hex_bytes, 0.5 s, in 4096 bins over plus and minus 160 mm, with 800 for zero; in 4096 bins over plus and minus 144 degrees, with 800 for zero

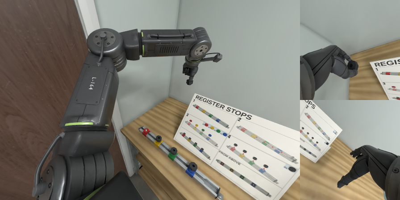R 480 236 -30, 0 100 0, 71 0 70, 81, tips 13 -10 103, 18 89 104, 3 90 105, -11 90 102, -24 88 86. L 205 211 479, 0 100 0, -30 0 -95, 17, tips 13 -19 104, 13 -58 105, 6 -38 53, -9 -36 47, -18 -35 43. Base. Camera 548, 0 57 82, 100 0 0

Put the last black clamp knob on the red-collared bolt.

7FB7FE8018008008000008008008008008008008008008008008008008008008007FC7FE804800800800FC08008008008008008008008008008008008008008008007AB5308F1
